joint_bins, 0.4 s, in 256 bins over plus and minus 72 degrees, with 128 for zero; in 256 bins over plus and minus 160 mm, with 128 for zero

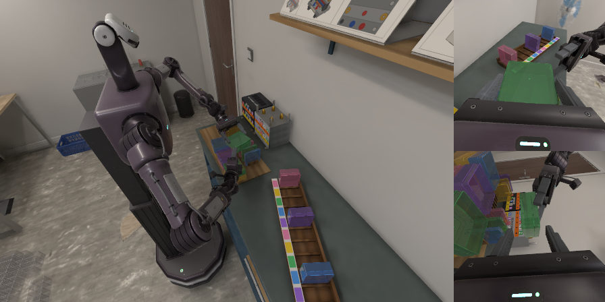R joints 30 58 -88 107 22 26 -45, 411 -31 202, 42 91 0, 0 0 100, 60. L joints 74 67 -113 115 0 14 59, 450 73 229, 31 -86 -40, -94 -34 0, 98. Torso joints 898. Base. Camera 235 -770 943, 13 72 -68, 96 -26 -10

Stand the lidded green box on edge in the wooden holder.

128 128 128 128 128 128 128 140 128 128 128 128 128 128 128 206 128 129 122 128
